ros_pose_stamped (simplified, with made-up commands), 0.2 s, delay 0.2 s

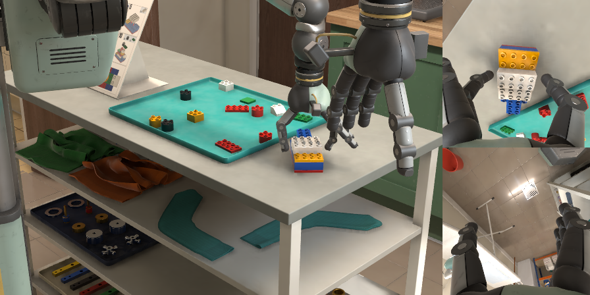R 383 -551 345, 0 0 -100, 0 100 0, 126, tips 0 -75 145, 23 74 147, 0 74 147, -23 74 147. L 573 76 52, 3 1 -100, -96 30 -2, 78, tips 0 51 145, 23 -99 133, 0 -45 146, -23 -98 133. Base. Camera -42 -1297 702, 26 88 -40, 96 -29 -1
right_pose: {position: {x: 0.3830, y: -0.5510, z: 0.3449}, orientation: {x: 0.000, y: -1.000, z: -0.001, w: 0.001}}
right_gripper: {position: 0.1261}
right_thumb: {thumb_x: 0.0000, thumb_y: -0.0753, thumb_z: 0.1451}
right_index: {index_x: 0.0230, index_y: 0.0736, index_z: 0.1467}
right_middle: {middle_x: 0.0000, middle_y: 0.0736, middle_z: 0.1467}
right_ring: {ring_x: -0.0230, ring_y: 0.0736, ring_z: 0.1467}
left_pose: {position: {x: 0.5735, y: 0.0759, z: 0.0521}, orientation: {x: -0.594, y: 0.805, z: -0.004, w: 0.013}}
left_gripper: {position: 0.0784}
left_thumb: {thumb_x: 0.0000, thumb_y: 0.0512, thumb_z: 0.1450}
left_index: {index_x: 0.0230, index_y: -0.0986, index_z: 0.1328}
left_middle: {middle_x: 0.0000, middle_y: -0.0449, middle_z: 0.1462}
left_ring: {ring_x: -0.0230, ring_y: -0.0976, ring_z: 0.1333}
base: {forward: 0.0000, left: 0.0000, turn_left: 0.000}

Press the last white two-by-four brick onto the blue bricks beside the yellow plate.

right_pose: {position: {x: 0.3831, y: -0.5509, z: 0.3449}, orientation: {x: 0.000, y: -1.000, z: -0.001, w: 0.001}}
left_pose: {position: {x: 0.5757, y: 0.0829, z: 0.0795}, orientation: {x: -0.593, y: 0.805, z: 0.002, w: 0.000}}
left_gripper: {position: 0.0629}
left_thumb: {thumb_x: 0.0000, thumb_y: 0.0492, thumb_z: 0.1452}
left_index: {index_x: 0.0230, index_y: -0.1028, index_z: 0.1289}
left_middle: {middle_x: 0.0000, middle_y: -0.0443, middle_z: 0.1463}
left_ring: {ring_x: -0.0230, ring_y: -0.1029, ring_z: 0.1287}
